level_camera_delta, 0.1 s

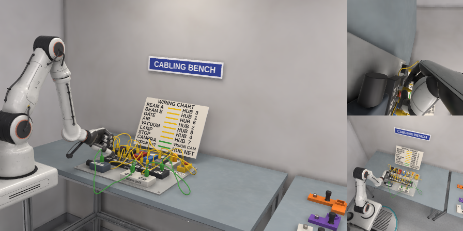R -276 614 1713, 84 51 15, -17 -1 98, 0, tips 25 51 154, 26 80 156, 9 64 89, -14 62 79, -32 60 72. Base. Camera 671, 1 22 97, 100 -6 0

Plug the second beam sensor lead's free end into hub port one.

R500508499500500500500t504521490i504481489m500500500r500500499l501500500 B500500500
